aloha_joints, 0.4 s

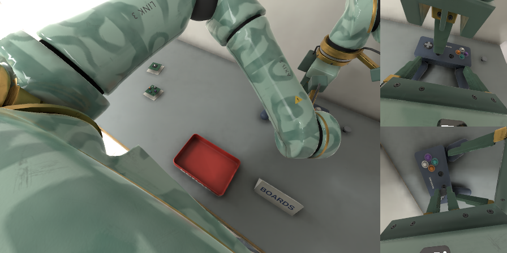R joints 108 -3 -99 56 -112 104 -70, 573 30 69, 0 0 -100, -100 -8 0, 16. L joints 111 6 -117 112 73 -104 155, 534 8 42, 80 6 -60, 8 -100 0, 103. Torso joints 259. Base. Head 42 58. Camera 147 47 399, 39 35 -85, 67 -74 0
[1.944, 0.110, -2.042, 1.952, 1.279, -1.818, 2.704, 0.93, 1.882, -0.046, -1.725, 0.980, -1.957, 1.820, -1.214, 0.15, 0.259, 0.000, 0.000, 0.000, 0.740, 1.017]

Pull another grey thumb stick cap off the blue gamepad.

[1.920, 0.114, -2.047, 1.930, 1.272, -1.775, 2.669, 0.94, 1.887, 0.027, -1.734, 1.018, -1.951, 1.815, -1.247, 0.00, 0.258, 0.000, 0.000, 0.000, 0.739, 1.017]
